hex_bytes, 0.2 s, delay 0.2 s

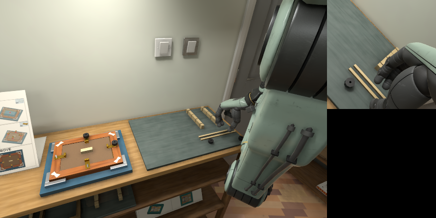R 306 481 663, 0 100 0, -61 0 79, 29, tips 19 32 149, 31 80 150, 8 80 150, -13 49 79. Base. Camera 588, 3 52 85, 100 -5 0

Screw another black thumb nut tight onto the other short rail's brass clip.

65D6858707F87EC695BF4800800800800800800800800800800800800800800800
